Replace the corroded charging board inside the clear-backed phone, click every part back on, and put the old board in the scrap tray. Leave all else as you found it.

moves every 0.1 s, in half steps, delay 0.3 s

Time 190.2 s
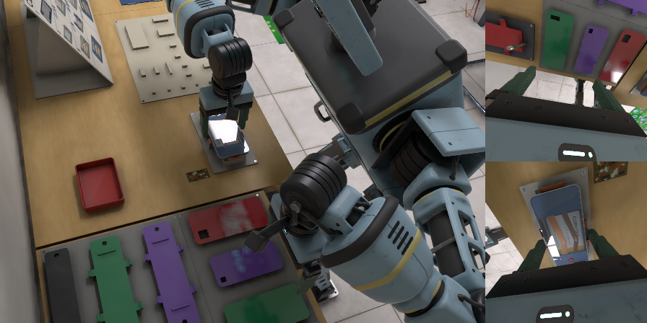C551 R510705435501600499407500462083e475649505 L536677340499600500464499593110e597652303

R495478490
R488474473
R481474456500500500460
R473478436500500500460
R466486421500500500460
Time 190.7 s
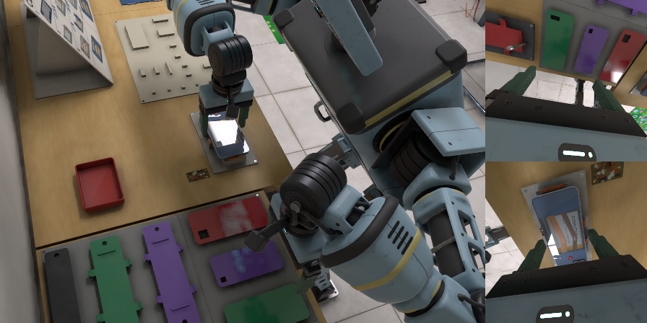C551 R508701433501600499407500462083e475647503 L536677340499600500464499593110e597652303

R462502413500500500460e509496429
R462516418502500501469
R468528432
R477536450499500502500
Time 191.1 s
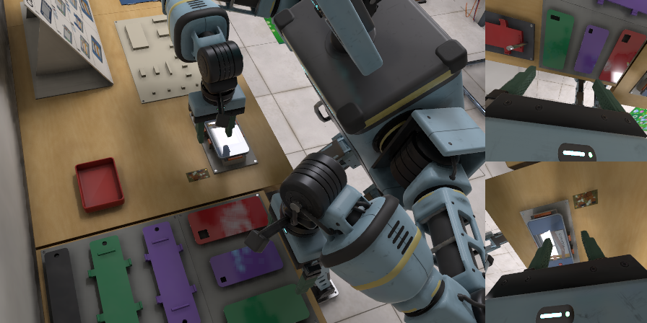C551 R502698419501600499407501463042e476646490 L536677340499600500464500593110e597652303

R486532472
R495524490
R499514497
R500506500
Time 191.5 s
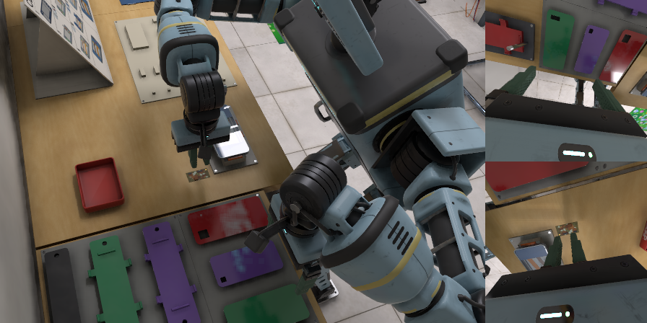C551 R496705405500600500407501463018e478649480 L536677340499600500464500593110e598652303

R500502500
hold
hold
hold
